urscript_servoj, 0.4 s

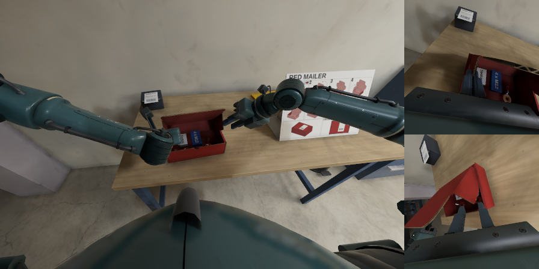R joints 77 61 -78 119 81 -54 62, 474 -142 163, 38 50 -77, 6 -85 -53, 30. L joints 101 26 -120 126 32 -88 124, 475 100 134, 81 11 -58, 16 -99 4, 2. Torso joints 367. Base. Head -5 46. Camera 109 -7 496, 69 -6 -72, -9 -100 0
servoj([1.3428, 1.0565, -1.3640, 2.0749, 1.4108, -0.9465, 1.0803]) # right
rq_move(186) # right
servoj([1.7657, 0.4455, -2.0888, 2.2072, 0.5640, -1.5342, 2.1613]) # left
rq_move(249) # left
set_torso([0.367])
set_base([0.000, 0.000, 0.0000])
set_head([-0.0859, 0.8031])

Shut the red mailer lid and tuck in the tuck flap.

servoj([1.1887, 0.9829, -1.2170, 1.6427, 2.2480, -1.1257, 0.6004]) # right
servoj([1.7648, 0.4532, -2.0876, 2.2066, 0.5725, -1.5213, 2.1581]) # left
rq_move(255) # left
set_base([0.000, 0.000, 0.0002])
